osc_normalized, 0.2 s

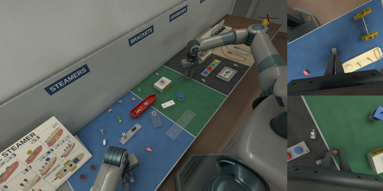R 557 -366 15, 0 0 -100, 54 84 0, 27. L 391 383 17, 0 0 -100, 29 96 0, 5. Base. Camera 173 387 786, 51 -40 -76, -70 -70 -11

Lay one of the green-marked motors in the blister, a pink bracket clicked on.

[-0.002, 0.002, 0.001, -0.001, 0.004, 0.000, 0.80, 0.000, 0.000, 0.000, 0.000, 0.000, 0.000, 1.00, 0.000, 0.000, 0.000]
